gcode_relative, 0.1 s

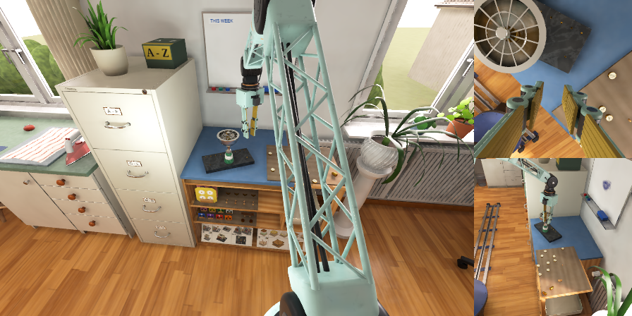R 826 -409 246, -7 2 -100, 5 -100 -2, 35. Base. Camera 53 164 817, 67 -42 -62, -54 -84 0

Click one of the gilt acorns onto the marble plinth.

G91 G1 X-17.3 Y-19.5 Z-8.0 A0.3 B1.0 C-0.5 S35.4
